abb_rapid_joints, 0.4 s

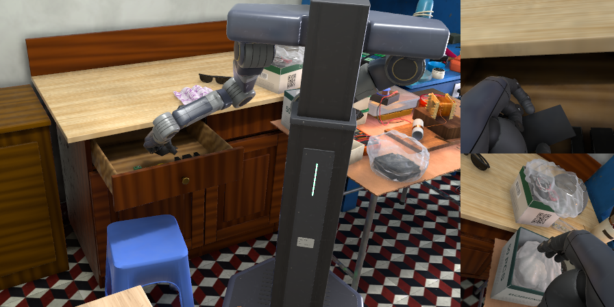R joints -82 56 56 113 -44 -95 -19, 423 38 337, 2 6 -100, 95 30 4, 96, tips 15 -12 123, 21 106 124, 4 106 125, -13 107 122, -28 104 102. L joints 23 43 116 96 4 -92 -69, 209 521 73, 42 -22 -88, -46 -89 0, 26, tips 17 -19 107, 17 -74 108, 6 -45 63, -10 -43 56, -22 -42 51. Torso joints 508. Camera -1318 58 938, 87 13 -48, 17 -98 5
T_ROB_R: MoveAbsJ [-82.0,56.2,55.9,112.7,-44.4,-95.0,-19.3], vmax, fine, tool0;
T_ROB_R: g_MoveTo 96.0;
T_ROB_R: Set_thumb [14.9,-12.0,123.1];
T_ROB_R: Set_index [21.1,105.6,124.2];
T_ROB_R: Set_middle [3.9,106.3,125.3];
T_ROB_R: Set_ring [-12.6,106.7,121.6];
T_ROB_R: Set_little [-28.2,104.3,102.2];
T_ROB_L: MoveAbsJ [23.3,43.1,116.2,95.7,3.9,-92.2,-68.9], vmax, fine, tool0;
T_ROB_L: g_MoveTo 25.9;
T_ROB_L: Set_thumb [17.0,-18.6,107.2];
T_ROB_L: Set_index [16.7,-74.4,107.9];
T_ROB_L: Set_middle [6.3,-44.7,62.8];
T_ROB_L: Set_ring [-10.1,-42.5,56.2];
T_ROB_L: Set_little [-21.9,-41.8,51.0];
Set_torso [507.8];

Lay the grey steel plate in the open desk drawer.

T_ROB_R: MoveAbsJ [-81.9,56.3,55.8,112.7,-44.6,-95.1,-19.4], vmax, fine, tool0;
T_ROB_L: MoveAbsJ [24.6,44.6,114.0,85.2,2.2,-81.5,-68.3], vmax, fine, tool0;
T_ROB_L: g_MoveTo 11.0;
T_ROB_L: Set_thumb [17.2,-30.7,103.5];
T_ROB_L: Set_index [18.5,-61.9,103.4];
T_ROB_L: Set_middle [6.3,-44.7,62.7];
T_ROB_L: Set_ring [-10.2,-42.7,55.8];
T_ROB_L: Set_little [-21.6,-41.9,51.1];
Set_torso [506.9];
